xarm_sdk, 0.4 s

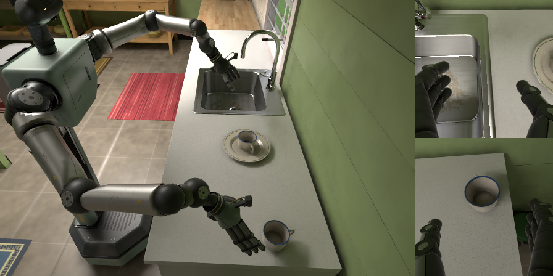R 793 -473 109, 71 2 -71, 3 -100 0, 126, tips 0 -75 145, 23 74 147, 0 74 147, -23 74 147. L 763 268 172, 59 -7 -81, -12 -99 0, 101, tips 0 60 145, 23 -59 147, 0 -59 147, -23 -58 147. Camera 675 -858 815, -3 74 -67, 100 4 0
right.set_servo_cartesian([792.6, -473.3, 108.9, -180.0, -45.1, 1.7])
right.set_gripper_position(850)
right.move_thumb(0.0, -75.4, 145.0)
right.move_index(23.0, 73.7, 146.7)
right.move_middle(0.0, 73.7, 146.7)
right.move_ring(-23.0, 73.7, 146.7)
left.set_servo_cartesian([763.1, 268.0, 172.2, 179.9, -36.3, -6.6])
left.set_gripper_position(682)
left.move_thumb(0.0, 59.9, 144.8)
left.move_index(23.0, -58.5, 146.5)
left.move_middle(0.0, -58.9, 146.8)
left.move_ring(-23.0, -58.3, 146.5)

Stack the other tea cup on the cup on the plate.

right.set_servo_cartesian([829.4, -473.0, 108.7, -179.9, -45.6, 1.1])
right.move_thumb(0.0, -75.3, 145.1)
right.move_index(23.0, 73.6, 146.8)
right.move_middle(0.0, 73.6, 146.8)
right.move_ring(-23.0, 73.6, 146.8)
left.set_servo_cartesian([763.2, 268.0, 172.0, 179.9, -36.2, -6.6])
left.set_gripper_position(684)
left.move_thumb(0.0, 60.7, 144.8)
left.move_index(23.0, -58.2, 146.1)
left.move_middle(0.0, -59.3, 146.0)
left.move_ring(-23.0, -58.9, 146.2)
